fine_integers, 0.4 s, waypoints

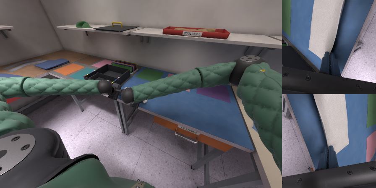R 585 243 780, 65 -2 -76, 76 -1 65, 2. L 590 413 780, 64 -2 -76, -76 1 -64, 2. Base. Camera 137 41 1274, 69 31 -65, 41 -91 0
58494,24349,77987,18242,17928,6472,189,58985,41292,78005,-18044,18357,-6794,178,0,0,0

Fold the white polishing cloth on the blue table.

58623,24354,78037,18241,17926,6474,1189,59202,41383,78054,-18058,18365,-6804,1178,2,0,1
